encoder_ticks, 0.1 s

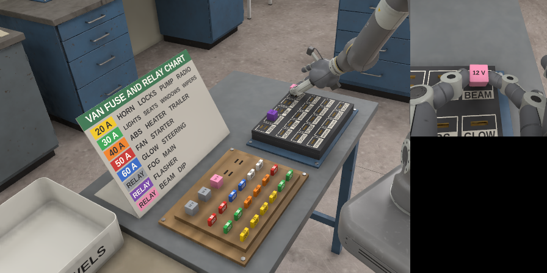R joints 46 41 11 104 79 35 -53, 697 -280 54, 74 17 -65, 26 -96 4, 21, tips 0 -23 175, 30 96 176, 0 21 177, -30 95 176. Torso joints 725. Camera -207 689 799, 69 -43 -58, -58 -81 -9
2576,2518,2179,3232,2944,2444,1445,21,0,-23,175,30,96,176,0,21,177,-30,95,176,725

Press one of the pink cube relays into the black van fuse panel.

2576,2525,2180,3230,2951,2442,1438,6,0,-5,168,30,96,176,0,-6,165,-30,94,176,725
